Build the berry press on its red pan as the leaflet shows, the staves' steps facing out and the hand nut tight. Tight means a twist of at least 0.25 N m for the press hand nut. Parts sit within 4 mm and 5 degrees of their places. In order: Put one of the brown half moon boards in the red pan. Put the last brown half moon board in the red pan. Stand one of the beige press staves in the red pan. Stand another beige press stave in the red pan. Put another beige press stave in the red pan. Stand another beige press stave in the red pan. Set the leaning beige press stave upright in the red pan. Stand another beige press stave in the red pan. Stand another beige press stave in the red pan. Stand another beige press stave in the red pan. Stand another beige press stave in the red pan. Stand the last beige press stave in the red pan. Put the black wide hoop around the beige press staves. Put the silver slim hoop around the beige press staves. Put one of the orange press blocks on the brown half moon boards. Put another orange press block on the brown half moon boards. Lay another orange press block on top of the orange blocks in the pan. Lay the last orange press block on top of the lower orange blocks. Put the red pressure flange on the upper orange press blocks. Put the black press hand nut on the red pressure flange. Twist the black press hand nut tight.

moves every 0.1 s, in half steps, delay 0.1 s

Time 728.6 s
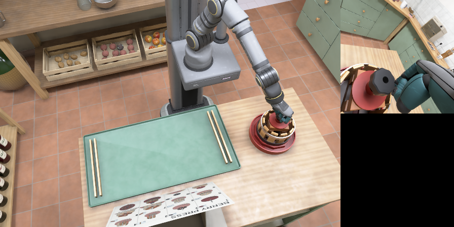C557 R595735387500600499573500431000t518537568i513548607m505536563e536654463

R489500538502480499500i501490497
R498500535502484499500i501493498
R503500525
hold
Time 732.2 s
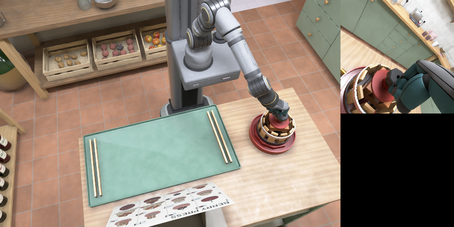C557 R593736393500600500599500486000t518537568i515535602m505536563e531656455

R523500526500488500500i499505502
R529500519500486500500i499505502
R534500511502486499500
R536502504500486500500i499506502
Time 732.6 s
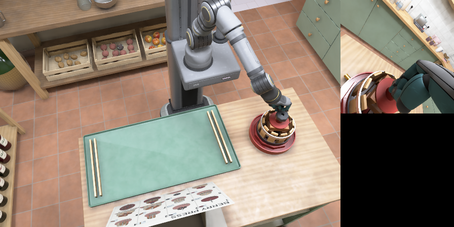C557 R596736397500600500600500493000t518537568i515536603m505536563e532656456

R536500495500488500500
R533494492i499506502
R527482492500496500500
R515468488i499505502
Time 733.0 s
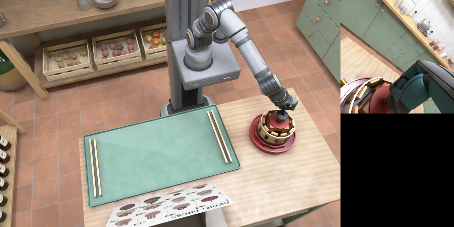C557 R602735398500600500600500499000t518537568i515540604m505536563e534658454

R502458482
R488458479
R479466478i500499500
R480478482i500498499
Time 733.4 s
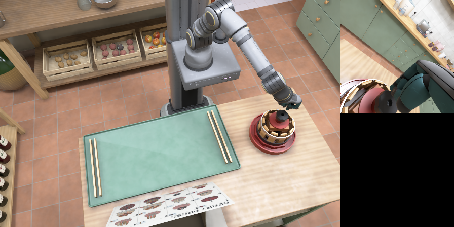C557 R603729395500600500600500500000t518537568i514542605m505536563e535658453

hold
hold
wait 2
Rt499500501i500503501
Rt499499515i499515504m499501510
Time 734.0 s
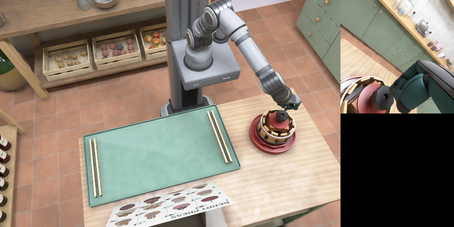C557 R601727393500600500600500500000t518537568i514540604m505536563e534658453

Rt497484532i501529504m499511528
Rt496464534i502538500m499537539
Rt496456520i505530498m501548531
Rt498469505i504520496m501535513
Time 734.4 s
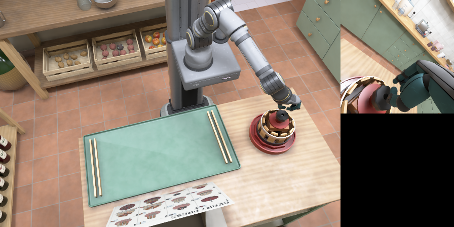C557 R601727393500600500600500500022t515523599i515568608m504548592e534658453

Rt499484498i504511497m501521501
Rt500493498m501510499
hold
Rm500503500
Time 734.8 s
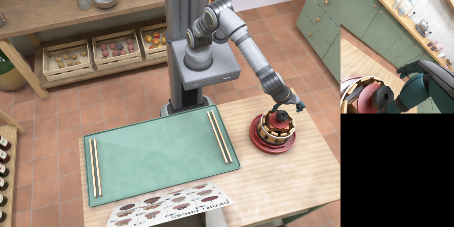C557 R601727393500600500600500500081t513491604i520589604m505587605e534658453

hold
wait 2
R497502499500506500500t500510501i500494501m500494500
R497506497500512500500i500489501m500489500
R493510494500522500500t500509501i500494501m500490500
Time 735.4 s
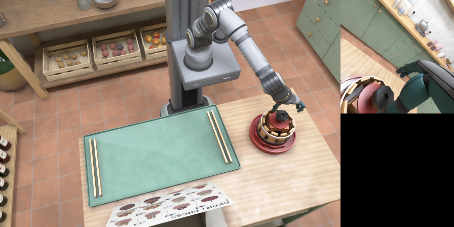C557 R601728393500600500600500498079t513495604i520585605m505586605e534658453

R493516492500528500500i500495500m500495500
R492524490502530499500t500505501i500498500m500499500
R493532492502526499500t500508500i500496500m500498500
R495536493500518500500t500499500i500499500m500499500
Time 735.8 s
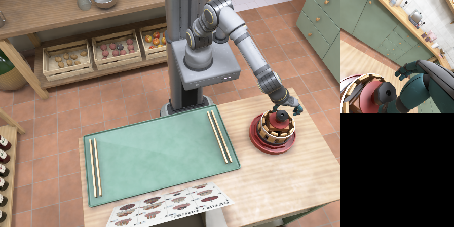C557 R600731392500600500599500483064t513502605i520578605m505579605e534657455

R496536495
R497526499e510504498
hold
hold
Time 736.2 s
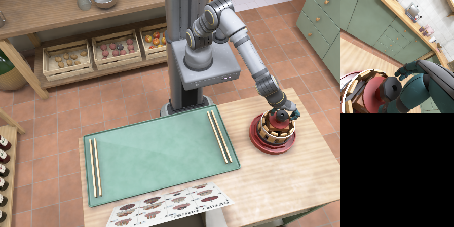C557 R599736391500600500597500478065t513501605i520578606m505578605e534657454

hold
hold
Rt500502500i500498500m500497500
Rt500504500i500496500m500495500
Rt500504500i500496500m500495500
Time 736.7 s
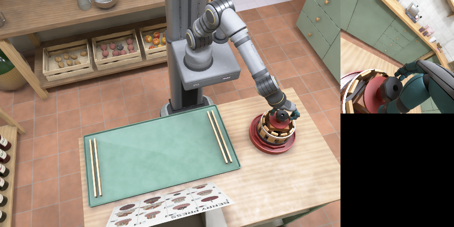C557 R599736392500600500597500478063t513501605i520577605m505577605e535657455

Rt500504500i500496500m500495500
Rt500504500i500496500m500495500
Rt500504500i500496500m500495500
Rt500504500i500496500m500495500
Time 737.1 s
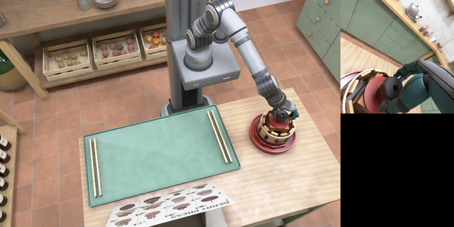C557 R599736392500600500597500478052t513506605i520571605m505570605e535657455

Rt500504500i500495500m500495500
Rt500504500i500495500m501500500
Rt500504500i500495500m500501500
R497500499t499500500i500501500
Rt500506499i500496499m500495499
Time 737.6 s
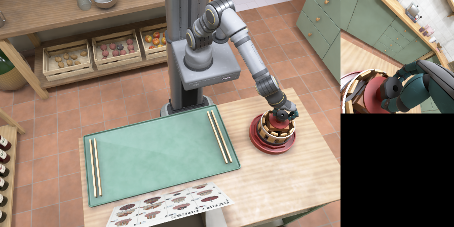C557 R599736392500600500597500478045t513510605i520568606m505568605e535657455

Rt501513498i499492499m500492498
Rt501519497i499489499m500489498
R497498499500504500500i499490499
R497498499500524500500t501519497i499489499m499490498
R497498499500548500500i499489498
R497500499500564500500
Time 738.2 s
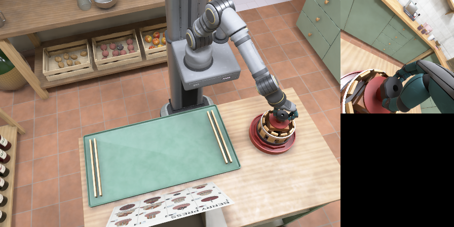C557 R599736392500600500596500471041t513512604i520566606m505566605e535657455

R497500499500572500500
R497500499500574500500
R497500499500576500500
R497500499500576500500
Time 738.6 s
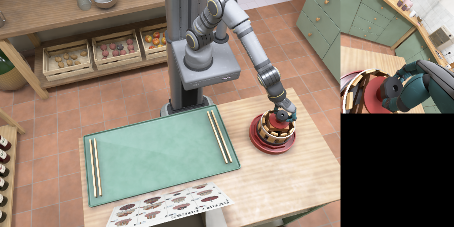C557 R599736392500600500577501436041t513513605i520566605m505566605e537654462

R497500499500572500500
R497498499500552500500
hold
hold
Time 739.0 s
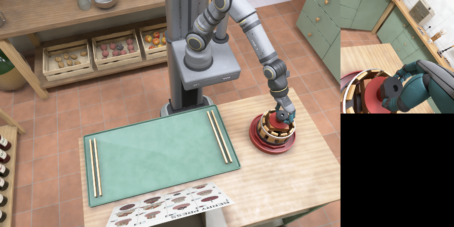C557 R599736392500600501550501413041t513512605i520566605m505566605e543654469

hold
hold
hold
R497500499500522500500
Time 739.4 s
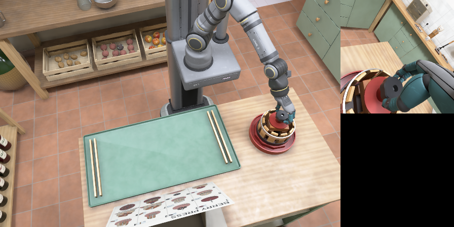C557 R599736391500600501547500412041t513512605i520566605m505566605e544654470

R498500501500544500500
R498500501500562500500
R498500501500568500500
R497498499498570501500
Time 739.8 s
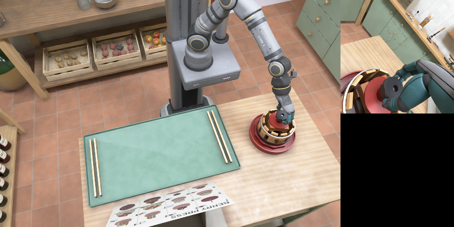C557 R599737391500600501526501403041t513512605i520566605m505566605e548655473

R498498501498566501500
R498498501498548501500
hold
Rt503519496
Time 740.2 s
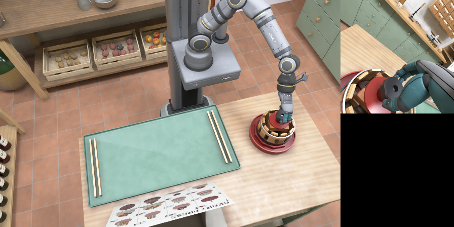C557 R600736391500600500493500400041t512512605i520566605m505566605e557659478

R497498499500504500500
hold
hold
R497498499500522500500e524516508
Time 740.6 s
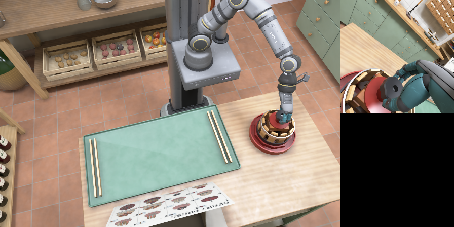C557 R600736391500600500490500401041t512512604i520566605m505566605e559660479

R497498499500544500500
R498498501500562500500
R498498501500568500500
R498498501500570500500
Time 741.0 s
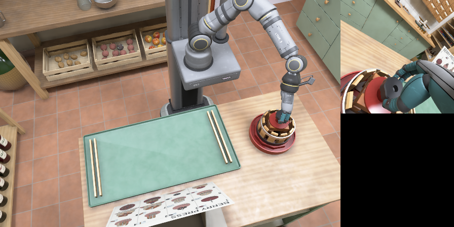C557 R600736391500600500467500406041t511512604i520565605m505566605e564664480

R498498501500566500500t505519496m500489497
R498500501502548499500
Rt508520496
hold
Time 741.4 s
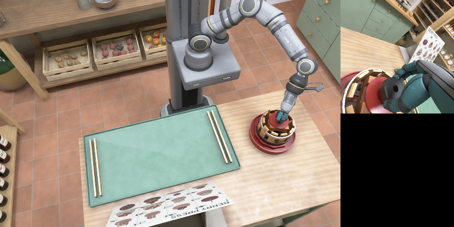C557 R600736391500600500438500421041t509512604i521565605m507567605e571671478

Rt510520496m498488497
R498498501
R498498501500502500500
R499498498500514500500
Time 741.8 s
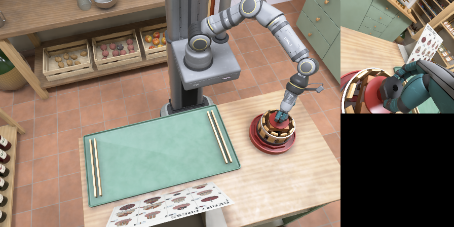C557 R599737392500600500437500423040t511513604i521565605m505566605e571672477

R499498498500536500500
R501498497500558500500t510519497i497489499m500490498
R501498497500570500500
R501498497500562500500
